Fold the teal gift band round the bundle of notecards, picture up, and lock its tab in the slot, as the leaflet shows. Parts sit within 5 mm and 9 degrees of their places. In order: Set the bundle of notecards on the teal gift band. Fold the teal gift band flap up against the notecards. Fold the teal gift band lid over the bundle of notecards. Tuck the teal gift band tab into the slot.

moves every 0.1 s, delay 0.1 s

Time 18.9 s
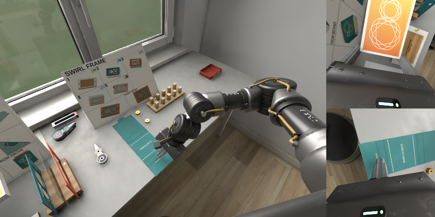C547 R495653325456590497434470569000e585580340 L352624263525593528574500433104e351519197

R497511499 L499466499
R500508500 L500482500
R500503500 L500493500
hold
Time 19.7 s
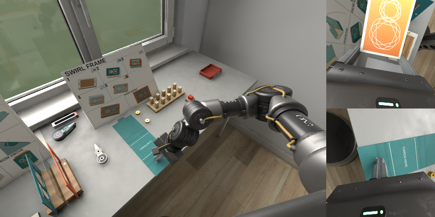C547 R493657324453588499435466568000e585585338 L352610263525593528574500433104e356509194

Le495522486
Le494525488
L500499501e494525489
Le495524489
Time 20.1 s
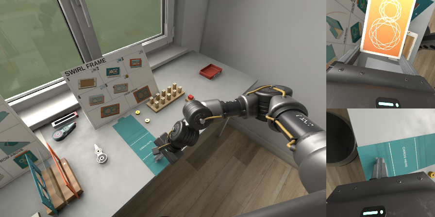C547 R494657324453589499435466568000e585585339 L352610263525593528574500433104e355517190

Le495525493
Le496523492
Le496522495
Le497520496
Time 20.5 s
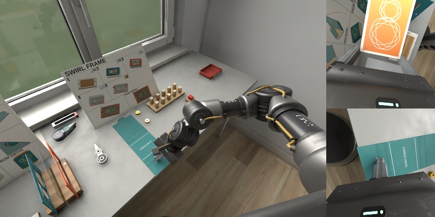C547 R493657324453588499435466568000e585585338 L352610263525593528574500433104e353527186

Le497520497
Le497521497
Le497520498
R502501498 L505499504e497516502
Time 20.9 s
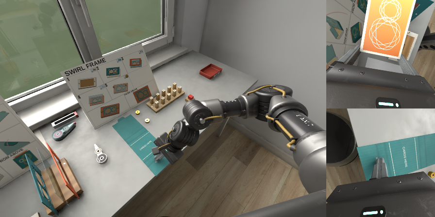C547 R493657324453588499435466568000e585585338 L352610263525593528574500433104e351535185

R506501494 L515499512e495514507
R510501490500500500500 L527499522
R511501488 L537498531
R512501488 L543498536
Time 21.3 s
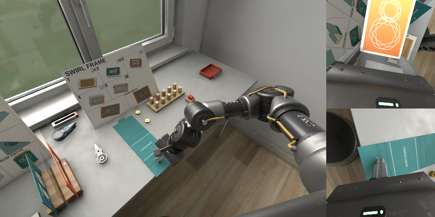C547 R495657322453588500435466568000e587585338 L357610267525593528575500433104e349541188

R512501488 L546498538501501499500
R511501489 L546498538
L546497538
R503499497 L546497538
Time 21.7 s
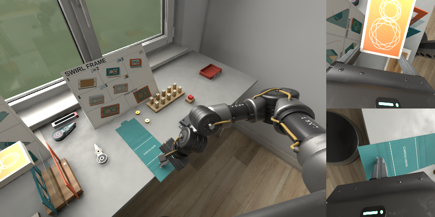C547 R499657318453588500435466568000e591586336 L374610282525593528574500433104e344548204

R501493499e500500500 L547498538e497516564
R502489499e500490504 L546498538e502507565
R506490495 L546498537e505498564
R512494491 L546499537
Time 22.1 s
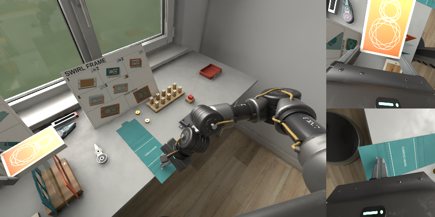C547 R500655316453588499435466568000e591585337 L392609297525593527574500433104e343554229

R517499486499500499500e508500497 L547501536e514486562
R519501485e514500494 L549504532e518479558
R520503484499500499500 L549510527e522478554
R520503484499500499500 L551517521501501499500e525488552
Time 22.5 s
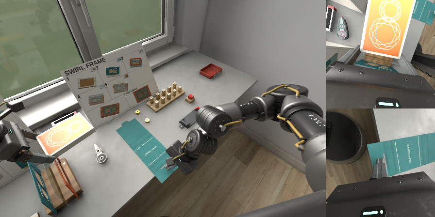C547 R506653312454589499435467568000e595583336 L410609312525593527574500433104e348549254

R519504484 L550525515501502499500e527502549
R515503487499500499500 L549530509501502499500e529514546
R508500493 L549532506501502499500
R503500497 L548534504501502499500
